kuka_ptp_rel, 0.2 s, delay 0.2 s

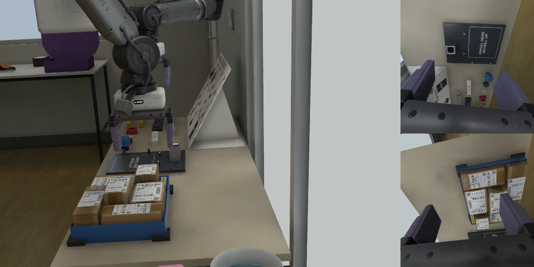R joints 2 110 -58 122 76 -32 -61, 217 -543 219, 1 0 -100, -100 0 -1, 94. L joints 75 -11 -104 117 71 -85 32, 198 -139 268, 0 -3 -100, -99 15 0, 94. Torso joints 511. Base. Camera 319 -1421 496, 1 96 -29, 100 -3 -5

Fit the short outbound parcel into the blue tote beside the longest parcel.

END
